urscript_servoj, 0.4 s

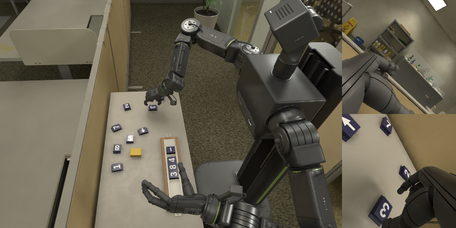R joints 97 52 -117 125 39 -80 79, 480 -233 47, -1 -33 -94, 100 -2 0, 32, tips 12 9 105, 13 70 106, 6 37 62, -8 34 55, -18 33 50. L joints -11 60 33 126 88 -30 78, 478 311 339, 45 -89 3, -89 -45 -5, 81, tips 13 10 103, 18 -89 104, 3 -89 105, -11 -90 102, -24 -88 86. Torso joints 631. Base. Camera 510 568 829, -11 -68 -73, -99 11 4
servoj([1.6927, 0.9160, -2.0468, 2.1858, 0.6869, -1.3983, 1.3802]) # right
rq_move(155) # right
set_thumb([0.012, 0.009, 0.105]) # right
set_index([0.013, 0.070, 0.106]) # right
set_middle([0.006, 0.037, 0.062]) # right
set_ring([-0.008, 0.034, 0.055]) # right
set_little([-0.018, 0.033, 0.050]) # right
servoj([-0.1919, 1.0415, 0.5757, 2.2020, 1.5381, -0.5210, 1.3537]) # left
rq_move(0) # left
set_thumb([0.013, 0.010, 0.103]) # left
set_index([0.018, -0.089, 0.104]) # left
set_middle([0.003, -0.089, 0.105]) # left
set_ring([-0.011, -0.090, 0.102]) # left
set_little([-0.024, -0.088, 0.086]) # left
set_torso([0.631])
set_base([0.000, 0.000, 0.0000])

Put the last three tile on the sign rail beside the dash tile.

servoj([1.6891, 0.9022, -2.1518, 2.1461, 0.6184, -1.3212, 1.4379]) # right
rq_move(168) # right
set_thumb([0.012, 0.014, 0.105]) # right
set_index([0.013, 0.065, 0.106]) # right
set_little([-0.018, 0.033, 0.049]) # right
set_base([0.000, 0.000, 0.0001])
